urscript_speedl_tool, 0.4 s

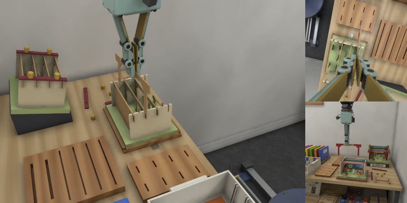R -50 377 667, -1 100 -1, -87 -2 -49, 2. Base. Camera 639, 0 59 81, 100 -1 0

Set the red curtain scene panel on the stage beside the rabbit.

speedl(in_tool([-0.086, -0.192, -0.009, -0.02, 0.00, -0.12]), a=5)
rq_move(255)
set_base([0.000, 0.000, 0.000])
